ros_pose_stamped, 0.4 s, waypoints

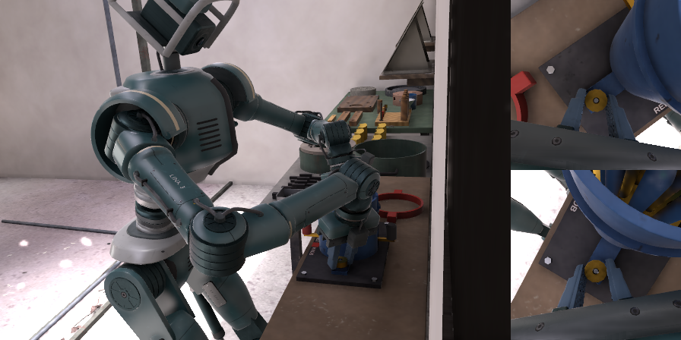R 412 -104 36, -23 26 -94, 74 67 0, 29. L 410 114 36, 23 -26 -94, -74 -67 0, 30. Base. Camera 585 -1039 540, -33 90 -30, 94 32 -8
right_pose: {position: {x: 0.4122, y: -0.1044, z: 0.0356}, orientation: {x: -0.399, y: -0.900, z: -0.073, w: 0.159}}
right_gripper: {position: 0.0289}
left_pose: {position: {x: 0.4100, y: 0.1143, z: 0.0358}, orientation: {x: 0.900, y: -0.399, z: 0.162, w: 0.072}}
left_gripper: {position: 0.0296}
base: {forward: 0.0000, left: 0.0000, turn_left: 0.000}

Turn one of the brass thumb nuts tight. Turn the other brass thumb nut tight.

right_pose: {position: {x: 0.4110, y: -0.1053, z: 0.0355}, orientation: {x: -0.742, y: -0.646, z: -0.135, w: 0.114}}
right_gripper: {position: 0.0238}
left_pose: {position: {x: 0.4115, y: 0.1147, z: 0.0348}, orientation: {x: 0.648, y: -0.743, z: 0.111, w: 0.128}}
left_gripper: {position: 0.0233}
